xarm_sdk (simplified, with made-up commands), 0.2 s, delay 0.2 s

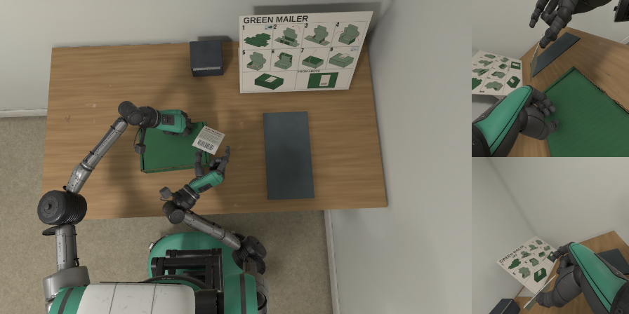R 516 -137 1000, 96 -14 -24, -7 -96 27, 48, tips 15 4 124, 15 91 126, 6 43 74, -10 40 66, -21 39 59. L 605 -11 887, 1 -1 -100, -3 100 -1, 14, tips 15 -34 124, 21 -63 125, 4 -62 125, -12 -63 122, -27 -65 109. Base. Camera 324 -196 1928, 18 -1 -98, -3 -100 0
right.set_servo_cartesian([516.5, -136.6, 1000.2, 130.8, -68.8, 43.1])
right.set_gripper_position(423)
right.move_thumb(14.9, 4.1, 124.1)
right.move_index(14.9, 90.6, 125.5)
right.move_middle(6.2, 43.2, 74.4)
right.move_ring(-9.8, 39.9, 65.9)
right.move_little(-21.4, 39.2, 59.2)
left.set_servo_cartesian([604.9, -10.7, 887.3, -179.7, 0.4, -178.5])
left.set_gripper_position(124)
left.move_thumb(15.2, -33.6, 124.0)
left.move_index(21.1, -62.7, 125.5)
left.move_middle(4.0, -62.4, 125.2)
left.move_ring(-12.4, -62.6, 121.8)
left.move_little(-27.2, -65.5, 109.1)
base.move(0.0, 0.0, 0.0)

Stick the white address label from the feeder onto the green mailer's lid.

right.set_servo_cartesian([517.3, -136.5, 999.6, 130.9, -68.9, 42.9])
right.set_gripper_position(431)
right.move_thumb(14.8, 3.7, 124.1)
right.move_index(15.0, 90.5, 125.3)
right.move_middle(6.1, 43.2, 74.4)
right.move_ring(-9.8, 40.4, 65.9)
right.move_little(-21.3, 39.0, 59.1)
left.set_servo_cartesian([605.2, -9.3, 883.7, -179.8, 0.2, -178.5])
left.set_gripper_position(193)
left.move_thumb(14.7, -27.0, 125.0)
left.move_index(21.1, -63.6, 125.8)
left.move_middle(4.1, -62.3, 124.7)
left.move_ring(-12.4, -63.7, 121.8)
